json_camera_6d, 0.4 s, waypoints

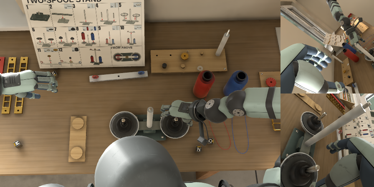R 122 83 1074, 1 34 94, -92 -37 15, 81, tips 13 -10 103, 20 89 104, 5 89 105, -9 34 56. L -253 -3 855, 42 22 88, -88 34 33, 45, tips 13 -11 105, 18 -68 106, 3 -68 106, -10 -69 102. Base. Camera 1935, -1 -35 -94
{"right": {"position": [0.122, 0.083, 1.074], "rotation": [-0.401, 0.862, -0.311, -0.916, -0.373, 0.147], "gripper": 0.081, "thumb": [0.013, -0.010, 0.103], "index": [0.020, 0.089, 0.104], "middle": [0.005, 0.089, 0.105], "ring": [-0.009, 0.034, 0.056]}, "left": {"position": [-0.253, -0.003, 0.855], "rotation": [0.230, 0.913, -0.338, -0.877, 0.345, 0.334], "gripper": 0.045, "thumb": [0.013, -0.011, 0.105], "index": [0.018, -0.068, 0.106], "middle": [0.003, -0.068, 0.106], "ring": [-0.010, -0.069, 0.102]}, "base": [0.000, 0.000, 0.000]}

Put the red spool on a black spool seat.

{"right": {"position": [0.148, 0.045, 1.076], "rotation": [-0.325, 0.889, -0.323, -0.946, -0.301, 0.123], "gripper": 0.065, "thumb": [0.013, 0.004, 0.104], "index": [0.020, 0.077, 0.105], "middle": [0.005, 0.080, 0.105], "ring": [-0.009, 0.034, 0.056]}, "left": {"position": [-0.253, -0.003, 0.855], "rotation": [0.230, 0.913, -0.337, -0.878, 0.344, 0.333], "gripper": 0.045, "thumb": [0.013, -0.010, 0.105], "index": [0.018, -0.068, 0.106], "middle": [0.003, -0.068, 0.106], "ring": [-0.010, -0.069, 0.102]}, "base": [0.000, 0.000, 0.000]}
